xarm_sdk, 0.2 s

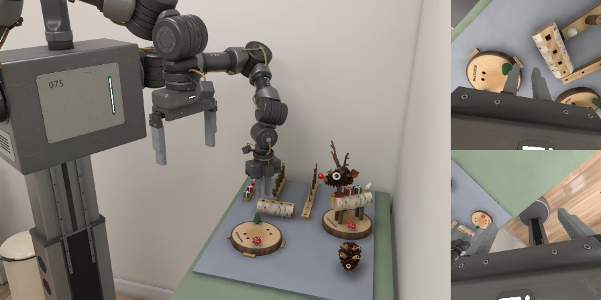R 528 4 1352, 0 0 -100, 0 -100 0, 110. L 290 508 973, 0 0 -100, 34 94 0, 23. Base. Camera 1122 -469 1662, -66 64 -38, 70 71 -2
right.set_servo_cartesian([527.8, 3.9, 1352.2, 180.0, 0.1, 0.0])
right.set_gripper_position(850)
left.set_servo_cartesian([290.5, 507.7, 972.9, -179.9, 0.3, 160.0])
left.set_gripper_position(177)
base.move(0.0, 0.0, 0.0)

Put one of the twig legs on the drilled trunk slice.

right.set_servo_cartesian([527.3, 4.2, 1352.5, 180.0, 0.0, 0.0])
left.set_servo_cartesian([269.6, 555.3, 987.1, -179.9, 0.3, 169.1])
base.move(0.1, 0.0, 0.0)
